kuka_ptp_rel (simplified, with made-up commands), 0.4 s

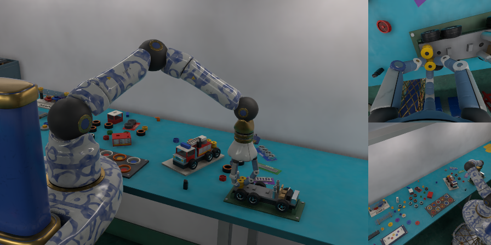R joints 13 68 -60 91 66 61 46, 392 -394 67, 1 0 -100, -74 -67 -1, 19, tips 0 -16 146, 15 9 146, -15 9 146. Torso joints 587. Base. Camera -778 -595 757, 87 30 -39, 33 -94 2

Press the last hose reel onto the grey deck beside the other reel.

PTP_REL {A1 0.05, A2 0.08, A3 0.12, A4 0.01, A5 0.08, A6 -0.14, A7 -0.04}
GRIP(4.4)
SET_thumb({thumb_x 0.0, thumb_y -1.1, thumb_z 1.2})
SET_index({index_x 1.1, index_y 0.2, index_z 0.5})
SET_middle({middle_x -1.1, middle_y 0.3, middle_z 0.5})
